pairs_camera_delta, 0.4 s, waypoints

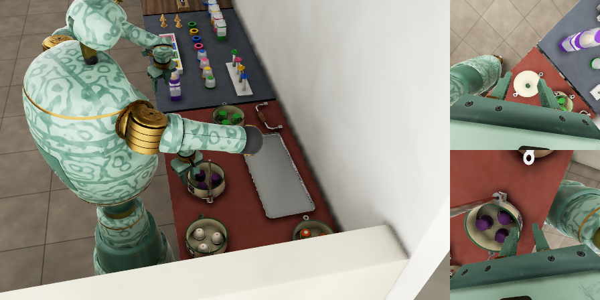R -140 110 1626, -1 70 72, -77 45 -45, 30. L -273 -275 1817, -16 58 80, 71 -49 50, 54. Base. Camera 2134, 2 -70 -71

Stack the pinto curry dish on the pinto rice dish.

R: position x=+23 y=-60 z=-92 rotation rx=-3.5 ry=+5.0 rz=+1.2 | L: position x=+0 y=+0 z=+0 | base forward=+0 left=+0 turn_left=+0.0
